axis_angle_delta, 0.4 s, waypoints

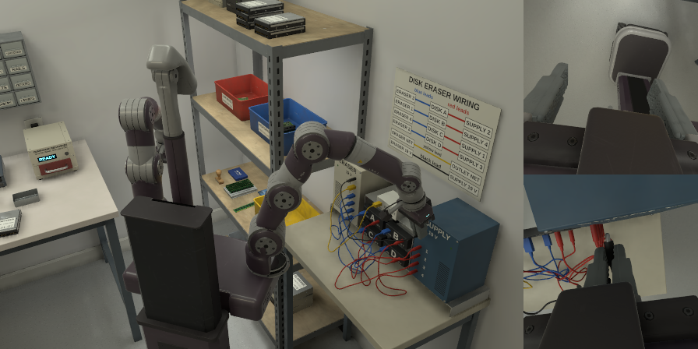R 209 -608 259, 24 -24 -94, -70 -71 0, 9. L 322 257 242, 0 0 -100, 0 -100 0, 94. Base. Camera -995 -553 1138, 81 29 -51, 31 -95 -4

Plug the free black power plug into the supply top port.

right position: 2.5 1.4 -1.1; rotation: -0.71 -0.70 0.00 0.6; gripper: 0.0
left position: 0.0 0.0 0.0
base: 0.0 0.0 0.0
